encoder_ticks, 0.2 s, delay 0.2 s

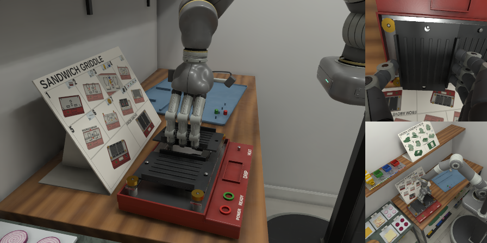R joints -32 36 1 101 -6 47 -70, 528 326 971, 1 9 -100, 6 99 9, 109, tips 0 -69 176, 30 64 178, 0 64 178, -30 64 178. Torso joints 830. Base. Camera 403 980 1301, 20 -89 -42, -97 -23 3
1680,2454,2054,3201,1978,2578,1248,109,0,-69,176,30,64,178,0,64,178,-30,64,178,830,0,0,2048

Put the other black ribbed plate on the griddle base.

1679,2462,2057,3200,1982,2567,1252,94,0,-44,175,30,50,178,0,50,178,-30,51,178,830,0,0,2048
